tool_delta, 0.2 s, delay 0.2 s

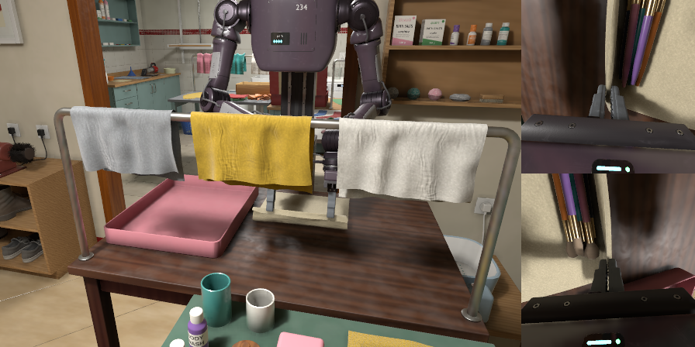R 27 461 948, -8 94 -34, -22 -35 -91, 2. L 199 462 908, -8 94 -35, 22 35 91, 8. Base. Camera 510, 0 35 94, 100 0 0

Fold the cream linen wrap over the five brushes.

R500485494483500500501 L499515494516501500499
